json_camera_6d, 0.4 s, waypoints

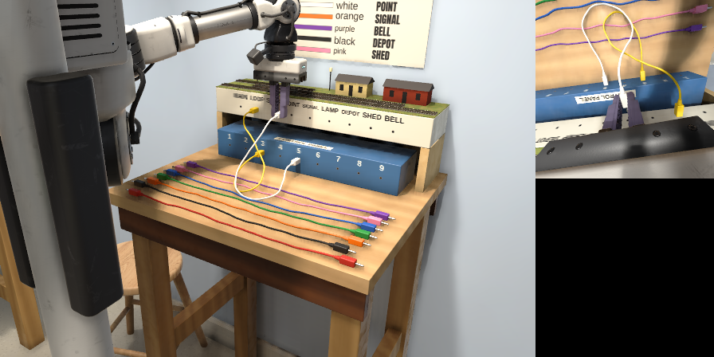R 27 -153 1057, -1 92 39, -89 -18 42, 11. Base. Camera 407, 1 -92 -38
{"arm": {"position": [0.027, -0.153, 1.057], "rotation": [-0.453, 0.341, -0.824, -0.891, -0.182, 0.415], "gripper": 0.011}, "base": [0.000, 0.000, 0.000]}

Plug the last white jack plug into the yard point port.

{"arm": {"position": [0.040, -0.149, 1.078], "rotation": [-0.534, 0.326, -0.780, -0.845, -0.211, 0.491], "gripper": 0.000}, "base": [0.000, 0.000, 0.000]}
